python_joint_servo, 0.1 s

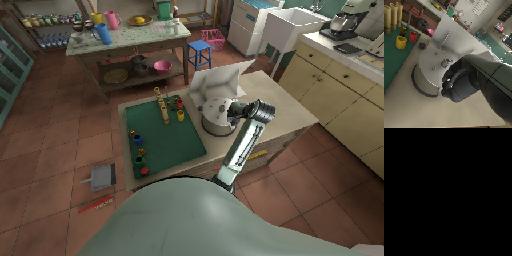R joints 44 23 118 24 -105 -23, 539 -301 951, 7 0 -100, 99 -12 7, 17, tips 19 38 149, 33 73 150, 8 75 149, -14 51 68. Torso joints 573. Base. Head -9 54. Camera 102 -12 1544, 58 -10 -81, -16 -99 0
arm.servo_j([0.763, 0.409, 2.054, 0.423, -1.830, -0.393])
arm.gripper.move(0.017)
arm.move_thumb(0.019, 0.038, 0.149)
arm.move_index(0.033, 0.073, 0.150)
arm.move_middle(0.008, 0.075, 0.149)
arm.move_ring(-0.014, 0.051, 0.068)
torso.move(0.573)
base.move(0.000, 0.000, 0.000)
head.move(-0.164, 0.942)

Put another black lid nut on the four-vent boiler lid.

arm.servo_j([0.783, 0.399, 2.031, 0.412, -1.798, -0.413])
arm.gripper.move(0.002)
arm.move_thumb(0.026, 0.068, 0.138)
arm.move_index(0.028, 0.055, 0.144)
arm.move_middle(0.007, 0.062, 0.143)
arm.move_ring(-0.014, 0.051, 0.067)
base.move(0.000, 0.000, -0.001)
head.move(-0.162, 0.942)
